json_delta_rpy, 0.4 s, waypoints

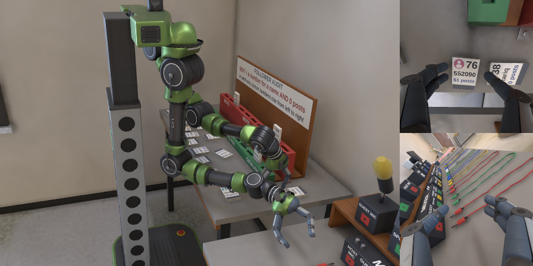R 326 -682 95, -9 -92 -37, -83 27 -49, 65, tips 0 -42 145, 12 41 147, -12 41 147. L 426 -347 44, 0 0 -100, 100 -8 0, 65, tips 0 42 146, 12 -41 147, -12 -41 147. Base. Camera -199 -1367 824, 26 87 -43, 96 -29 1

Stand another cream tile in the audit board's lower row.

{"right": {"position": {"x": 0.1, "y": -0.1, "z": -0.1}, "thumb": {"thumb_x": 0.0, "thumb_y": -0.3, "thumb_z": 0.0}, "index": {"index_x": 0.0, "index_y": 0.3, "index_z": 0.0}, "middle": {"middle_x": 0.0, "middle_y": -0.5, "middle_z": 0.1}}, "left": {"position": {"x": -1.5, "y": 0.2, "z": -9.9}, "rotation": {"roll": 0.0, "pitch": -0.5, "yaw": -0.5}, "thumb": {"thumb_x": 0.0, "thumb_y": -0.1, "thumb_z": 0.0}}, "base": {"forward": -0.1, "left": 0.0, "turn_left": 0.0}}
